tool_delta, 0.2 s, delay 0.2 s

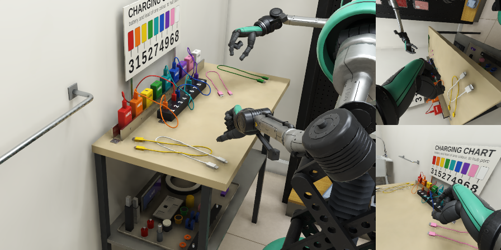R 202 581 1542, -31 78 -54, -90 -42 -9, 14, tips 15 26 124, 15 67 125, 6 44 74, -10 41 66, -21 39 60. L 127 653 1084, -61 69 40, -54 1 -84, 12, tips 15 -27 124, 16 -66 126, 6 -44 74, -10 -40 66, -21 -39 59. Base. Camera 744, 2 50 87, 100 -4 0

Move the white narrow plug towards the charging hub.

Rt500500500i500500500m500500500l501500499 L527499521505493507501t500500500i500500500m500500500r500500499l500500500 B500500500
